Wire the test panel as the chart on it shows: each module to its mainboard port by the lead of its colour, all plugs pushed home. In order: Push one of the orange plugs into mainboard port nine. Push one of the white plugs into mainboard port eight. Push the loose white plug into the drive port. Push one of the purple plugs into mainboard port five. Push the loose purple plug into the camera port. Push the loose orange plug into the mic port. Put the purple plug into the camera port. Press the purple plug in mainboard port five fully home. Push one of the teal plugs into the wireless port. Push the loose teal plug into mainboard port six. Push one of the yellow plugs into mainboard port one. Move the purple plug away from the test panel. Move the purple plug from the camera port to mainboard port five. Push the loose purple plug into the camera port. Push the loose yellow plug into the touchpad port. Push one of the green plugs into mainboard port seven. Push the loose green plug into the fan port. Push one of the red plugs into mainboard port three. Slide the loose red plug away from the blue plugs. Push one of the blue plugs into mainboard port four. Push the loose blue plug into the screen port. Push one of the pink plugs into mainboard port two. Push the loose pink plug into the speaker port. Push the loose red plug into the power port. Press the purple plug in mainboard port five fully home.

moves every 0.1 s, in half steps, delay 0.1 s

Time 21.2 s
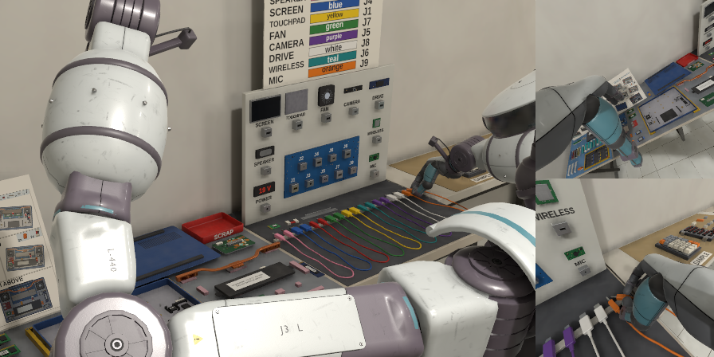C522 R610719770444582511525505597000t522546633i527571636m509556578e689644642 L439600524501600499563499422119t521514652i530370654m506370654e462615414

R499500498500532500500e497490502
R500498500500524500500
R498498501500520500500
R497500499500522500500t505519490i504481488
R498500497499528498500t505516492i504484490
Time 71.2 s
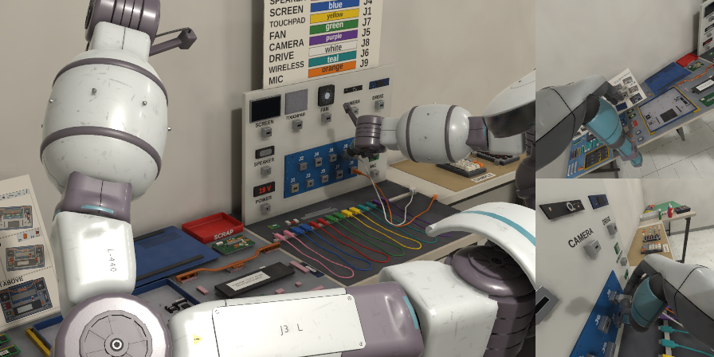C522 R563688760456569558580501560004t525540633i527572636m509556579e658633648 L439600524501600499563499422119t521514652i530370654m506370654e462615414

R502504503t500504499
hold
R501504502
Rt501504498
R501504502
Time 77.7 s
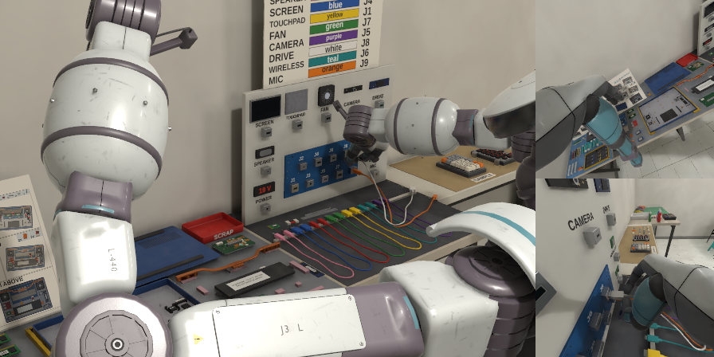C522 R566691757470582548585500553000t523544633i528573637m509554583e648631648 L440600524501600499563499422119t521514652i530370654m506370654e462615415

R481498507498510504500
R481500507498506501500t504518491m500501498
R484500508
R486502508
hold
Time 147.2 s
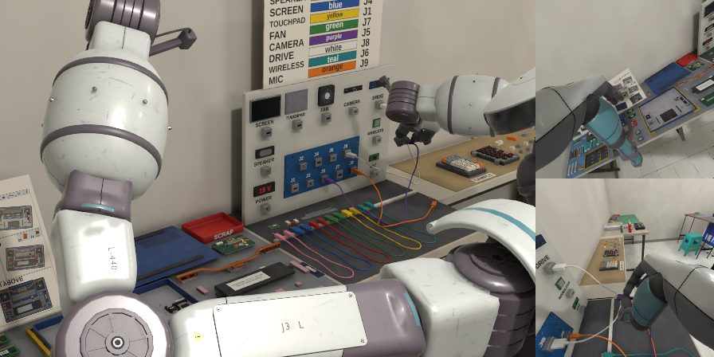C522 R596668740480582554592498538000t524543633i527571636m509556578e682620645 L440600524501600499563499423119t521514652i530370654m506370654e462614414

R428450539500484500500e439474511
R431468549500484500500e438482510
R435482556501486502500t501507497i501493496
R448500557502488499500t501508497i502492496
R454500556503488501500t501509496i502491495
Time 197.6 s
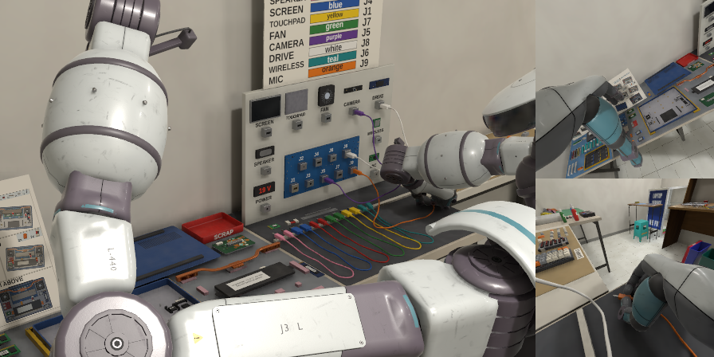C522 R621719749508582557599501486000t524544633i527570636m509556578e667642647 L439600525501600499563499422119t521514652i530370654m506370654e462615414

R529480494500470500500t501504498i501494497e580472489
R541486494501466502500e596470484
R551490492501466502500t501506498i501493497
R560494491500466500500t502507498i502493496
R564488494498466501500t502508497i502492495
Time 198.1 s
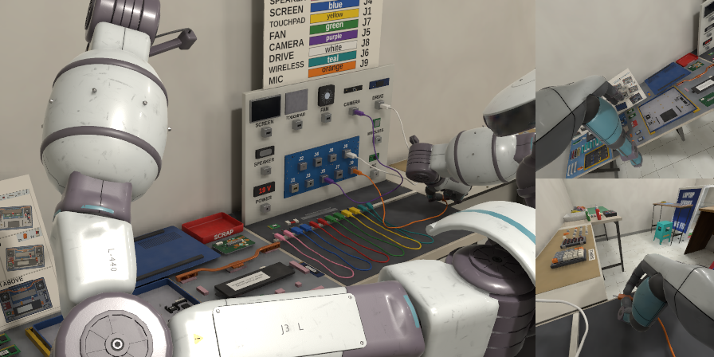C522 R630715747491582557599500515000t524543633i527570636m509556578e692636642 L439600524501600499563499422119t521514652i530370654m506370654e462615414

R572490491498464501500t502509496i502491494
R578486490501464502500t502510496i501489494
R583486487501466502500
R586488483501466502500
R587488478501466502500
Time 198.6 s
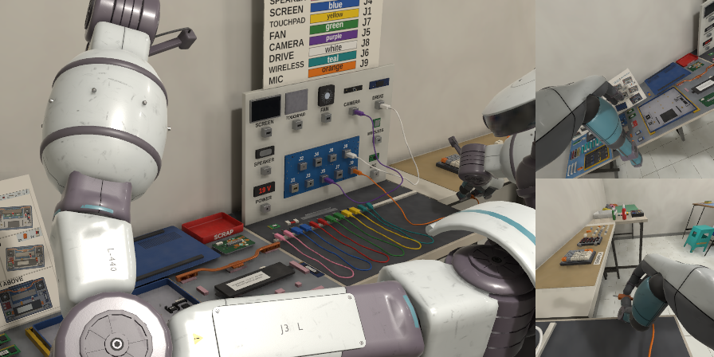C522 R650711744474582551589500545000t524544633i527570636m509556578e721632628 L440600524501600499563499422119t521514652i530370654m506370654e462615414

R579488461498466501500
R559488448500470500500
R500494451501482502500
R439502462
R403508486e458502539
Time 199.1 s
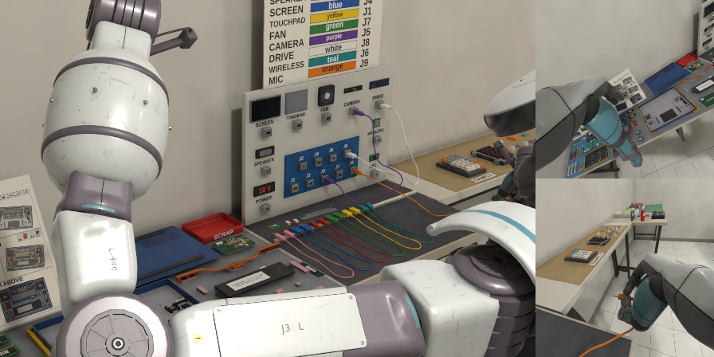C522 R662709734463582543576501564000t524544633i527570636m509556578e737629615 L440600524501600500563499422119t521514652i530370654m506370654e462615414

R395510508t502509496i502490494e439504553
R398508525e429506557
R407510531e425512555
R407504540t502505498i501494496e420510553
R411504547t502504499i501495497e416510551
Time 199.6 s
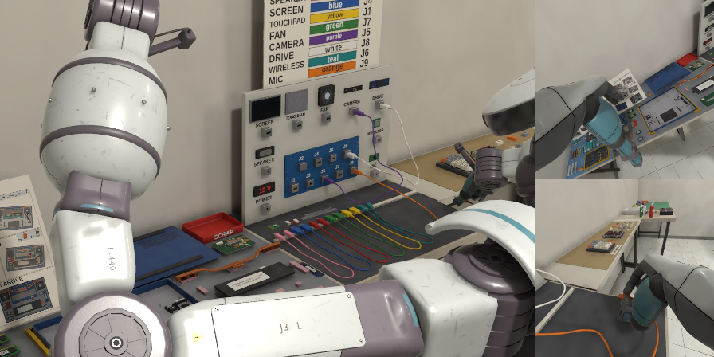C522 R633711737462582543576501565000t524544633i527570636m509556578e716631631 L440600525501600499563499422119t521514652i530370654m506370654e462615414

R416504554t502505498i501494496e414510547
R423504558t502507498i502492496e414508543
R430502561t502508497i502491495
R437500562t502509496
R441502561t502510496i502489494
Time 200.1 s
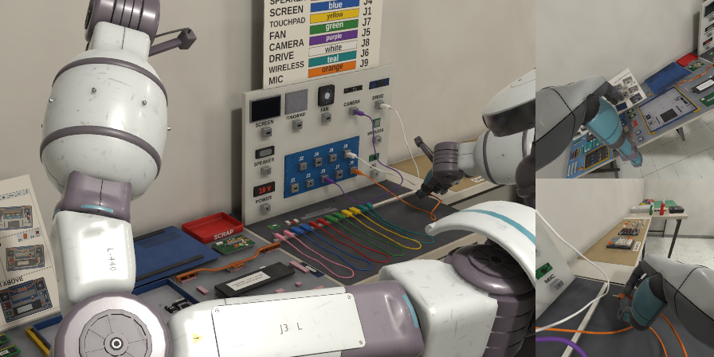C522 R611712752462582542576501565000t525544633i528570636m509556578e693635642 L439600525501600499563499422119t521514652i530370654m506370654e462615414

R446500561e415510526
R452502560t501511495e418506519
R455500557i501489494e420510515
R460500550e426512512
R466502544e431514509
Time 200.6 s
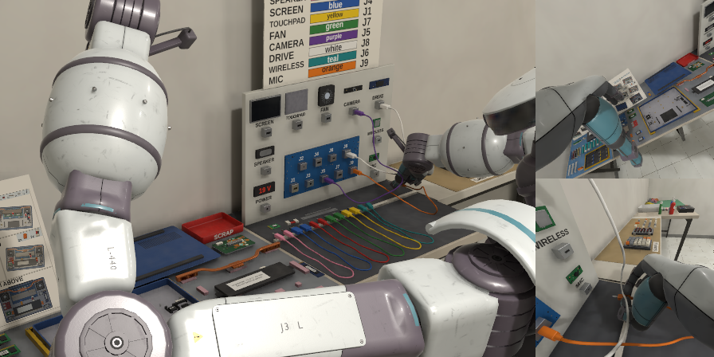C522 R598713767462582542576502565000t524544633i528569636m509556578e674637646 L439600525501600499563499423119t521514652i530370654m506370654e462615414

R471500541e432512508
R477500535
R486500520
R497500507
Rt502509496i502490494
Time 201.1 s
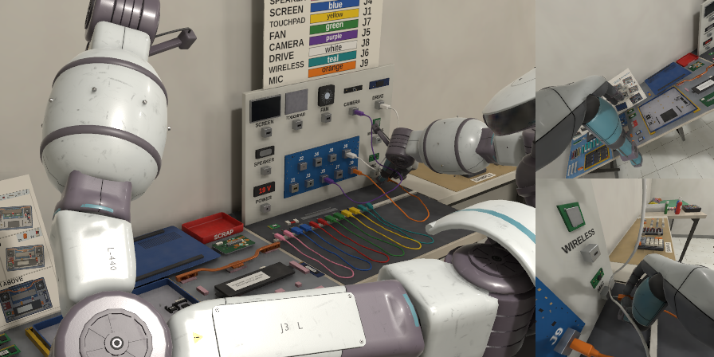C522 R590713777462582543576501565000t524544633i528570636m509556578e658640648 L439600525501600499563499422119t521514652i530370654m506370654e462615414

Rt501506498i501493496
Rt501505498i500494497
hold
hold
R500500500
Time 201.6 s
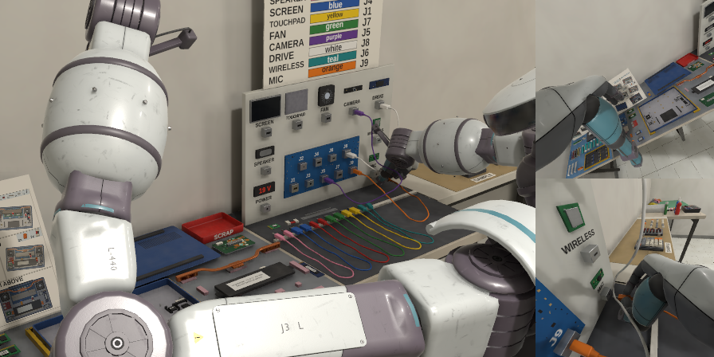C522 R591713777462582543576501565000t523544633i527570636m509556578e658640648 L439600525501600499563499422119t521514652i530370654m506370654e462615414

R500498500500502500500
R493494500500516500500
R488490500500528500500
R485494502500522500500
R491498505t502507498i502492496
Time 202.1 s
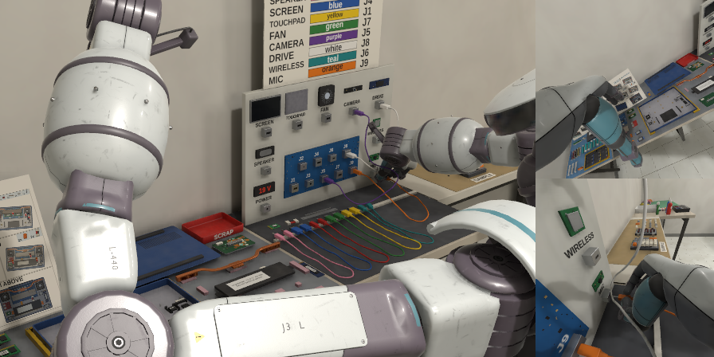C522 R589711777468582548584501555000t523544633i527570636m509556578e651640648 L440600524501600499563499423119t521514652i530370654m506370654e462615414

R496500505t502508497i502491495
Rt502509496i502490494
R499502503t502510496i502489494
R502502503t502511495i502488493
R501502502
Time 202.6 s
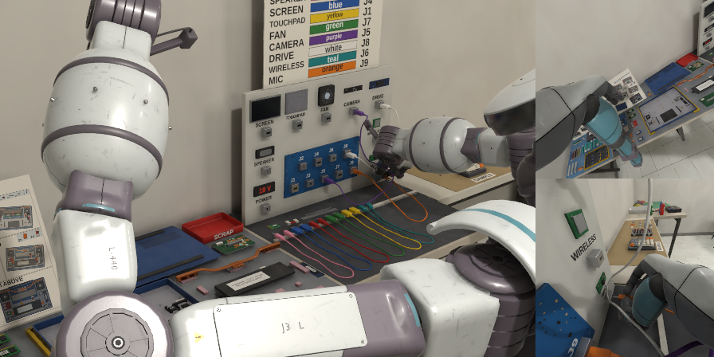C522 R589712778469582548585501553000t523544633i528570636m509556578e649641647 L440600524501600499563499422119t521514652i530370654m506370654e462615414

R498504501
R501504502
R502504503
R501504502
R497504499
